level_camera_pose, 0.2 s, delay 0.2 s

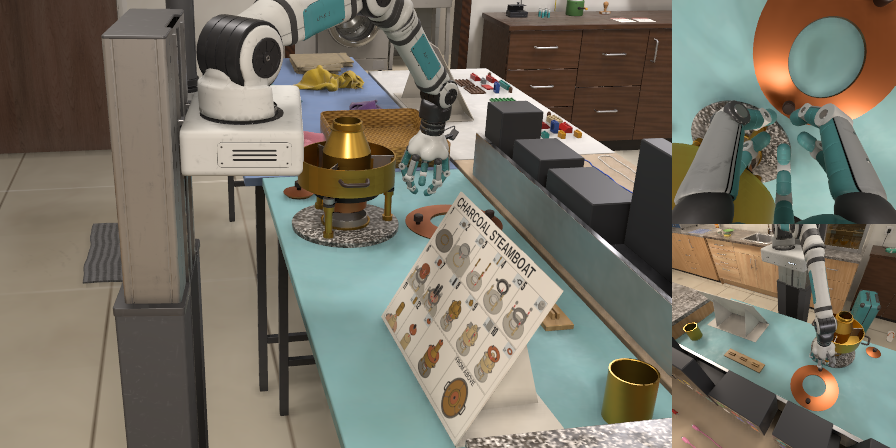R 227 739 1978, -9 99 11, -14 10 -99, 37, tips 0 -28 146, 24 -8 146, 15 21 145, -15 21 145, -25 -8 146. Base. Camera 847, 1 39 92, 100 -2 0
R557685745491599511486510401037t500500500i500500500m500500500r500500500l500500500 B500500500

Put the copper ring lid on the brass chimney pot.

R557698745490599512487511401042t500499501i503499501m502503501r498503501l497499501
